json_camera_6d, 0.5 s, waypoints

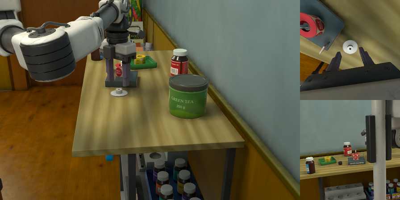R -99 -63 1039, -2 92 39, 77 26 -58, 56. Base. Camera 394, 1 -92 -39
{"arm": {"position": [-0.099, -0.063, 1.039], "rotation": [0.634, -0.293, 0.715, 0.773, 0.259, -0.579], "gripper": 0.056}, "base": [0.000, 0.000, 0.000]}

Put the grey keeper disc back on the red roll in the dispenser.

{"arm": {"position": [-0.099, -0.036, 1.050], "rotation": [0.635, -0.293, 0.715, 0.773, 0.259, -0.580], "gripper": 0.037}, "base": [0.000, 0.000, 0.000]}
